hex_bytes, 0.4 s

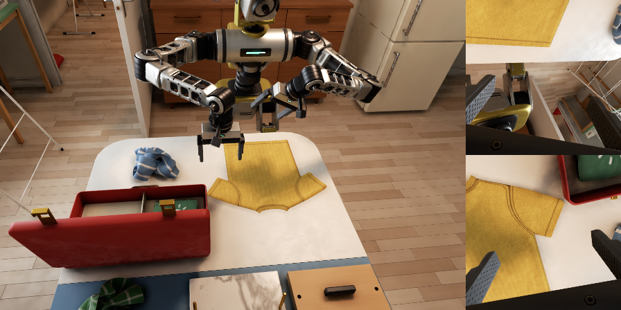R -16 678 714, 0 100 0, -99 0 -11, 110. L 143 630 904, -54 79 28, -84 -50 -21, 110. Base. Camera 841, 2 68 73, 100 -3 0

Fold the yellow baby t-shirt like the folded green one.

80080080080080080000070FA38A7DADD911845000800800800
